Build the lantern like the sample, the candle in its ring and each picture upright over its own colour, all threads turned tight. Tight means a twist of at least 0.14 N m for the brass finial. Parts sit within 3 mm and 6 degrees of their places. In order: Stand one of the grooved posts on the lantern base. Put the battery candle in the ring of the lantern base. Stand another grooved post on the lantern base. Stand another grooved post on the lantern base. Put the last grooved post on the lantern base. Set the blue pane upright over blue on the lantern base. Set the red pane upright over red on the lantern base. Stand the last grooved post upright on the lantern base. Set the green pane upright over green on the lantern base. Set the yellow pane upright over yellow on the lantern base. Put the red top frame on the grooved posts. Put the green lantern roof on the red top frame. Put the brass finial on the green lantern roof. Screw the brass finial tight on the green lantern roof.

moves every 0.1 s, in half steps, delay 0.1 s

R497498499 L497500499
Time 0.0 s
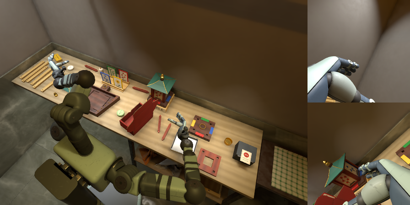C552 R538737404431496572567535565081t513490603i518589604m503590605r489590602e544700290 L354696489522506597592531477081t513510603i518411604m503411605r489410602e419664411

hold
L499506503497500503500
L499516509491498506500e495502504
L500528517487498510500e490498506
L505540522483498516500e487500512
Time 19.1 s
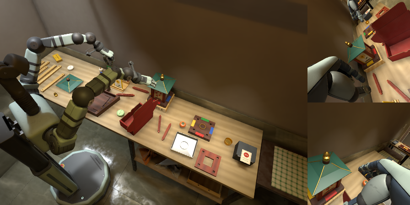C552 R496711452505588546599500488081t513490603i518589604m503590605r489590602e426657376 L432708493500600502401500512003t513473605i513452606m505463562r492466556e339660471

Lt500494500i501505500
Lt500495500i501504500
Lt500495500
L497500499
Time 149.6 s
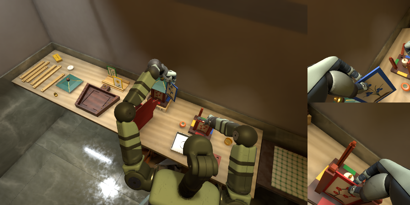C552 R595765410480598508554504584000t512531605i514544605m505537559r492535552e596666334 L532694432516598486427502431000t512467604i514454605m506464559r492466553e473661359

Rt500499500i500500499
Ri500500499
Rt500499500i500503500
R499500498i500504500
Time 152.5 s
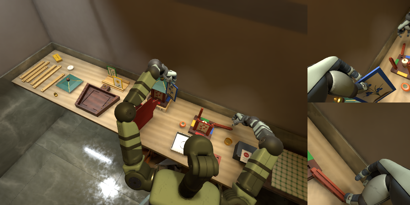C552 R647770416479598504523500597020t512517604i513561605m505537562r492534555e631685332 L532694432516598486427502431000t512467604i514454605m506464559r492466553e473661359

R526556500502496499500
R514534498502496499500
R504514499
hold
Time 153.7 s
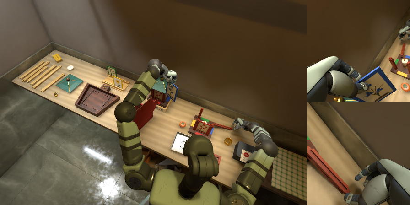C552 R653784416479598504518499598020t512517604i513561605m505537562r492534555e636698335 L532694432516598486427502431000t512467604i514454605m506464559r492466553e473661359

R497498499
hold
R497502499
R496508501
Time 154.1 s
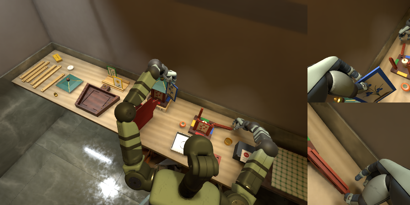C552 R653784416479598504518499598020t512517604i513561605m505537562r492534555e635698335 L532694432516598486427502431000t512467604i514454605m506464559r492466553e473661359

R494518507500502500500
R492532512
R492540512
R495538509498500501500
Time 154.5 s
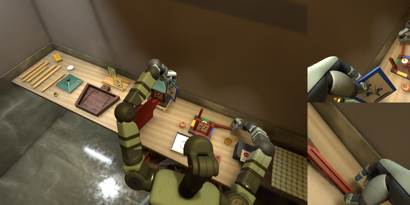C552 R652789418479598504519500598020t512517604i513561605m505537562r492534555e635702337 L532694432516598486427502431000t512467604i514454605m506464559r492466553e473661359

R495534504
R497530499
R497520497
hold
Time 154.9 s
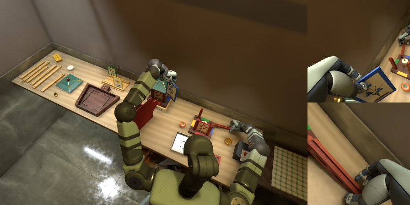C552 R651797420479598503519501598020t512517604i513561605m505537562r492534555e634711339 L532694432516598486427502431000t512467604i514454605m506464559r492466553e473661359

hold
R499498496t501501500
Rt501505500i500496500
Rt500504500
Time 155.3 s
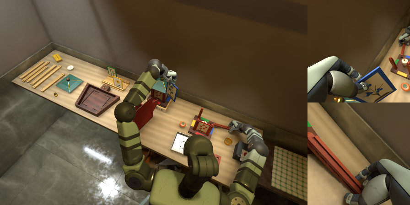C552 R651798420479598503519501598019t513517604i513561605m505537562r492534555e634711339 L532694432516598486427502431000t512467604i514454605m506464559r492466553e473661359

Rt500504500
R499498498t500503500i500496500
Rt500503500
Ri500496500
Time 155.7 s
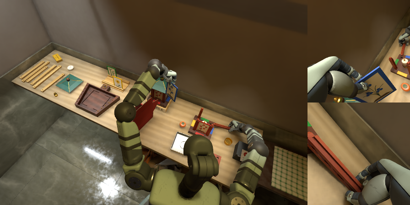C552 R651798420479598503519501598013t513521604i513557605m505537562r492534555e634712339 L532694432516598486427502431000t512467604i514454605m506464559r492466553e473661359

Rt500503500i500496500
Rt500503500i500496500
Rt500503500i500496500
Rt500499500i500499500
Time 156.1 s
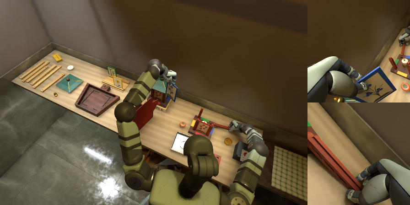C552 R651798420479598503519501598008t513524604i513553605m505537562r492534555e634712339 L532694432516598486427502431000t512467604i514454605m506464559r492466553e473661359

Rt500501499i500498499m500500499r500500499
R499496496t500503499i501497499m500500498r500500498
R499488496i500497499
R499474498m500500498
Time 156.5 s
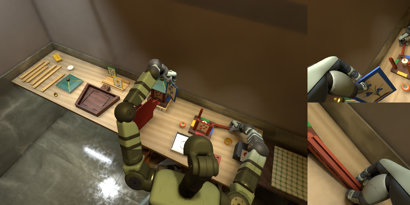C552 R651798420479598503519501598008t513524604i513552605m505537561r492534554e634712339 L532694432516598486427502431000t512467604i514454605m506464559r492466553e473661359

R499452498t500503500
R499434496r500501499
R497426497
R499424496
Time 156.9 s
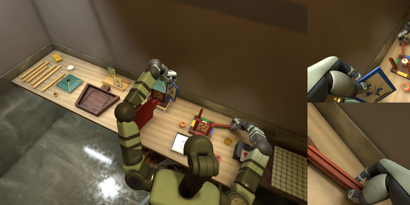C552 R651787420479598504519500598008t513524604i513552605m506537559r492534553e634700337 L532694432516598486427502431000t512467604i514454605m506464559r492466553e473661359

R499422498
R497422499
R495424498499500498500
R488428498499502498500
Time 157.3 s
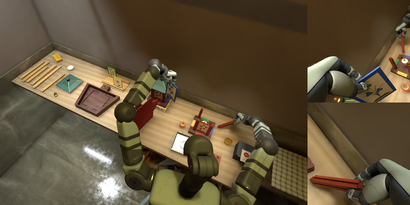C552 R651770420479598504519500598008t513524604i513552605m506537559r492535552e632689334 L532694432516598486427501431000t512467604i514454605m506464559r492466553e473661359

R461442505498508494500
R432458512496514491500
R407470516495520487500
R397476518496522484500
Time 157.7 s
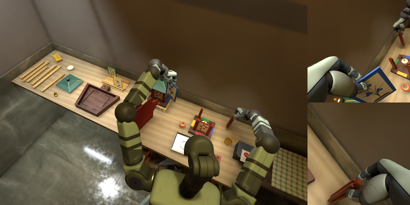C552 R643759421483599503525501597008t513524604i513552605m506537559r492535552e625680334 L532694431515598486427501431000t512467604i514454605m506464559r492466553e473661359

R397478518496522484500
R405480517494520485500
R431486511496516489500
R457492505498510494500
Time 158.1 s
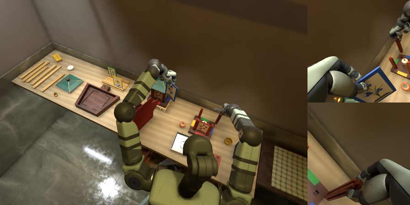C552 R622755426496600501541501591008t513524604i513552605m506537559r492535552e604672339 L532694432516598486427502431000t512467604i514454605m506464559r492466553e473661359

R481496501499504498500
hold
hold
hold
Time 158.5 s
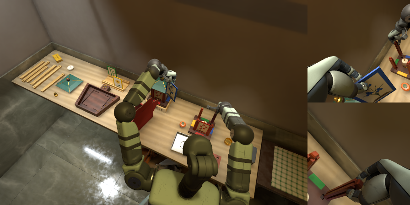C552 R616754427498600500545500589008t513524604i513552605m506537559r492535552e598672340 L532694432516598486427502431000t512467604i514454605m506464559r492466553e473661359

hold
hold
R502498495
hold
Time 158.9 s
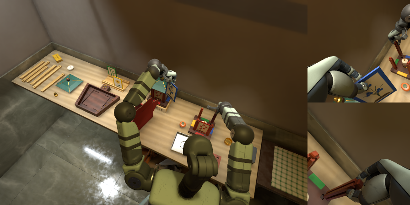C552 R616754427498600500545500589008t513524604i513552605m506537559r492535552e598672340 L532694432516598486427502431000t512467604i514454605m506464559r492466553e473661359

R503498497
hold
hold
hold
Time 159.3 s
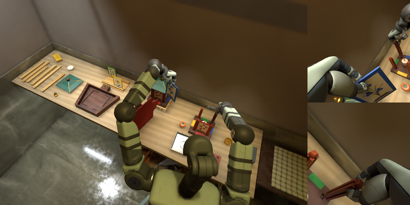C552 R616754427498600501545500589008t513524604i513552605m506537559r492535552e598672340 L532694432516598486427502431000t512467604i514454605m506464559r492466553e473661359

R501510497502502499500
R501522497503504497500
R500526496503506497500
R501522497
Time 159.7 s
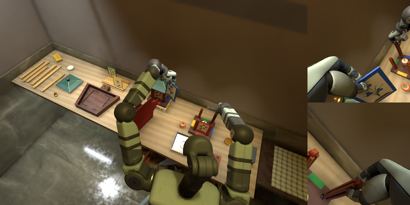C552 R616756427499600502546499589008t513524604i513552605m506537559r492535552e597673341 L532694432516598486427502431000t512467604i514454605m506464559r492466553e473661359

R501512497502502499500
hold
hold
hold
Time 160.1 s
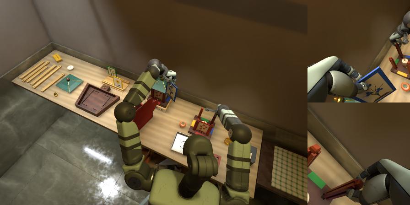C552 R617760427500600503548497588008t513524604i513552605m506537559r492535552e597675342 L532694432516598486427502431000t512467604i514454605m506464559r492466553e473661359

R499502498
R497504499
R499510498
R501514497
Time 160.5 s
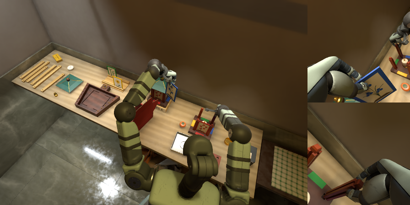C552 R616760427500600503548497588008t513524604i513552605m506537559r492535552e597676342 L532694432516598486427502431000t512467604i514454605m506464559r492466553e473661359

R500512496
R500508496
hold
R501502497
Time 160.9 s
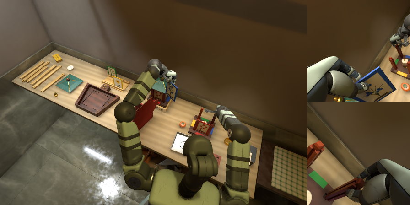C552 R616763427500600503548497588008t513524604i513552605m506537559r492535552e597676343 L532694432516598486427502431000t512467604i514454605m506464559r492466553e473661359

hold
hold
R501492497
R500484496
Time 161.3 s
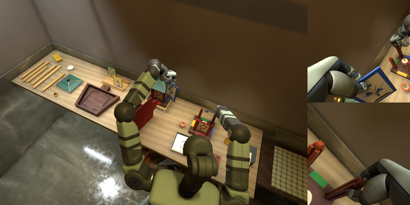C552 R616763427500600503548497588008t513524604i513552605m506537559r492535552e597677343 L532694432516598486427502431000t512467604i514454605m506464559r492466553e473661359

R501480497
R501480497
R501486497
hold
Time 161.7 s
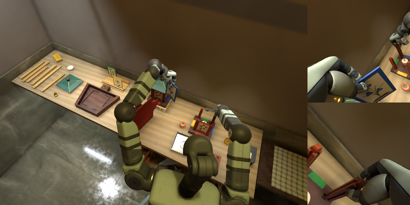C552 R616759427500600503548497588008t513524604i513552605m506537559r492535552e597675341 L532694432516598486427502431000t512467604i514454605m506464559r492466553e473661359

hold
R503504497505500507500
R505510496509500511500
R507508495506500510500
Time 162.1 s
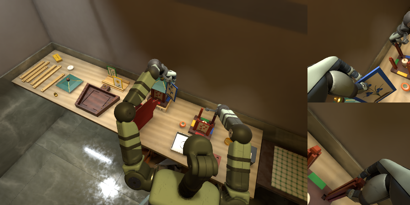C552 R616760427498600504548497588008t513524604i513552605m506537559r492535552e598675341 L532694432516598486427502431000t512467604i514454605m506464559r492466553e473661359

hold
hold
hold
R497500499502500499500
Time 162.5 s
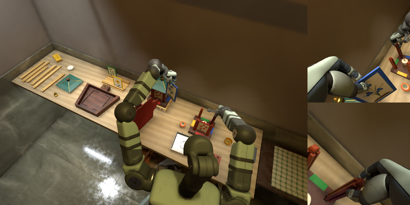C552 R617761427494600507548497588008t513524604i513552605m506537559r492535552e601675341 L532694432516598486427502431000t512467604i514454605m506464559r492466553e473661359

R497504499
R499510498
R501514497
R501512497
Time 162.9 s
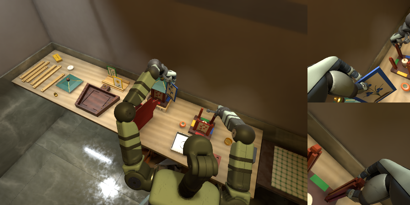C552 R616762427494600507548496588008t513524604i513552605m506537559r492535552e601675341 L532694432516598486427502431000t512467604i514454605m506464559r492466553e473661359

R500508496
hold
R501500497
hold
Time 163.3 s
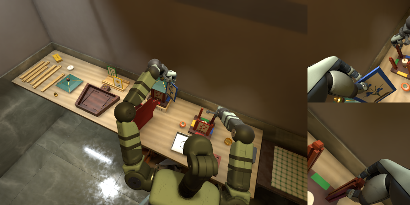C552 R616764427494600507548496588008t513524604i513552605m506537559r492535552e601676342 L532694432516598486427502431000t512467604i514454605m506464559r492466553e473661359

hold
R501502497
R500506496i500498500
R500506496t500501500i500499500
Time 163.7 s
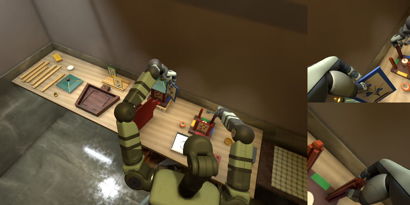C552 R616765427494600507548496588008t513524604i513552605m506537559r492535552e601677342 L532694432516598486427502431000t512467604i514454605m506464559r492466553e473661359

Rt500499500i500501500
R501498497
Rt500499500i500501500
Rt500498500i500501500
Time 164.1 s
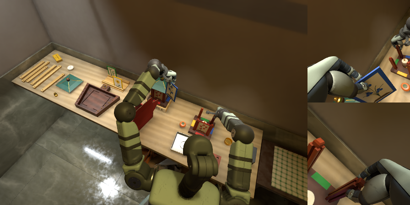C552 R616766427494600507548496588009t513524605i513553605m506537559r492535552e601677342 L532694432516598486427502431000t512467604i514454605m506464559r492466553e473661359

Rt500497500i500503500
Rt500494500i500507500m500500501r500500501
Ri500507500m500500502r500499502
Ri500506500
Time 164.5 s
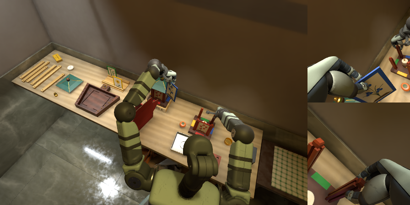C552 R617766427494600507548496588013t512521605i513556605m506537559r492535553e601677342 L532694432516598486427502431000t512467604i514454605m506464559r492466553e473661359

Rr500499502
Rm500500501
Rr500500501
R501488497m500500501
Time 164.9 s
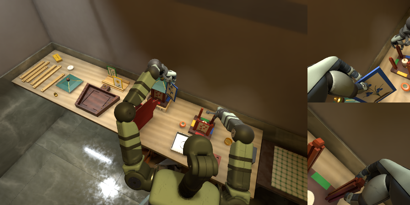C552 R617766427494600507548496588019t512517604i513562605m506537561r492534555e601677342 L532694432516598486427502431000t512467604i514454605m506464559r492466553e473661359

R499474496
R496452495
R491438495501496502500t500502500i500499500
R475438491505486507500t500505500i500495500
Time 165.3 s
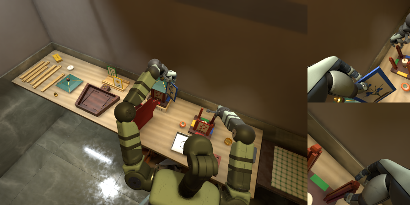C552 R616760427494600508548496587020t512517604i513562605m506537562r492534555e600674340 L532694432516598486427502431000t512467604i514454605m506464559r492466553e473661359

R458446487507476512500t500505500
R449450486508470514500t500504500i500495500
R445454486506468515500t500503499
R443454486507468517500t500503499i500498499m500500498r500500499
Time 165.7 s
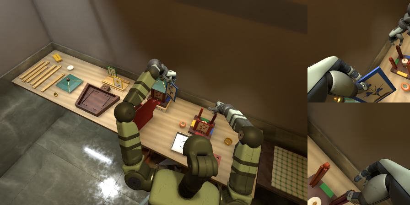C552 R606746425484598510531495595012t513522604i513557605m506537562r492534555e604665332 L532694432516598486427502431000t512467604i514454605m506464559r492466553e473661359

R443454486509468516500t500499500i500499500m499500500r500500501
R443454486509468516500t500501500i500498500m500500499r500500499
R445456486507468517500m500500499r500500499
R443454486507468519500m500500498r500500498
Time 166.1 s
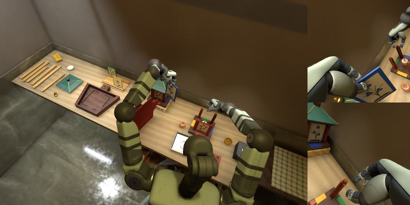C552 R594738423471595510511492599011t513523604i513555605m505537561r492534555e608662328 L532694432516598486427502431000t512467604i514454605m506464559r492466553e473661359

R445454486509468516500t500499500i500501500m500500501r500500501
R445456487509470516500
R450460488506472515500
R463470489504478511500i499501500m500500501
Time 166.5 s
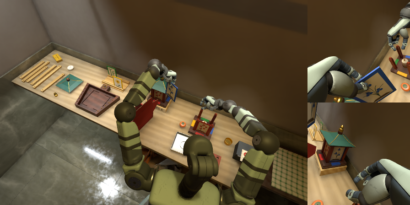C552 R581728420457590507488486598010t513523604i513555605m505537561r492534555e613663326 L532694432516598486427502431000t512467604i514454605m506464559r492466553e473661359

R477480492503488507500
R490492496501494504500
hold
hold
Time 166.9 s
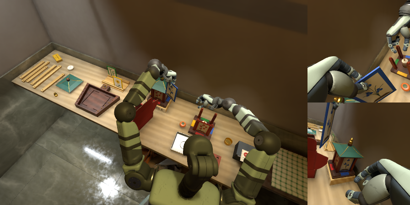C552 R575723419451587504477483596011t513523604i512556605m505537562r492534556e615664326 L532694432516598486427502431000t512467604i514454605m506464559r492466553e473661359

hold
B500500497
B500501487
B500502472
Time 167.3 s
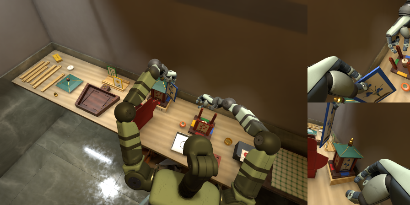C552 R575723419451587504478483596011t513523604i512556605m505537562r492534556e615664326 L532694432516598486427502432000t512467604i514454605m506464559r492466553e473661359

B500504459
R503498497 B500504448
B499505439
B499505432
